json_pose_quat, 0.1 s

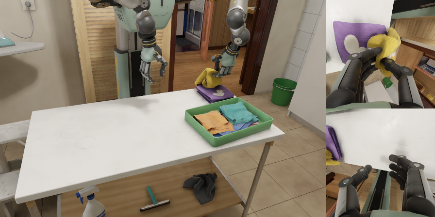R 415 -124 957, 1 21 -98, -3 -98 -21, 40, tips 0 -30 145, 23 28 147, 0 28 147, -23 28 147. L 467 204 935, -48 6 -88, -87 12 48, 2, tips 0 7 143, 23 -5 144, 0 -13 147, -23 -7 145. Base. Camera 1271 -609 1374, -73 45 -51, 51 86 3
{"right": {"position": [0.415, -0.124, 0.957], "rotation": [0.104, -0.994, 0.014, -0.006], "gripper": 0.040, "thumb": [0.000, -0.030, 0.145], "index": [0.023, 0.028, 0.147], "middle": [0.000, 0.028, 0.147], "ring": [-0.023, 0.028, 0.147]}, "left": {"position": [0.467, 0.204, 0.935], "rotation": [0.167, 0.635, -0.731, -0.186], "gripper": 0.002, "thumb": [0.000, 0.007, 0.143], "index": [0.023, -0.005, 0.144], "middle": [0.000, -0.013, 0.147], "ring": [-0.023, -0.007, 0.145]}, "base": [0.000, 0.000, 0.000]}

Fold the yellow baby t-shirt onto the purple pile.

{"right": {"position": [0.415, -0.124, 0.958]}, "left": {"position": [0.483, 0.202, 0.922], "rotation": [0.168, 0.635, -0.730, -0.188], "gripper": 0.000, "thumb": [0.000, 0.000, 0.140], "middle": [0.000, -0.005, 0.144], "ring": [-0.023, -0.005, 0.144]}}
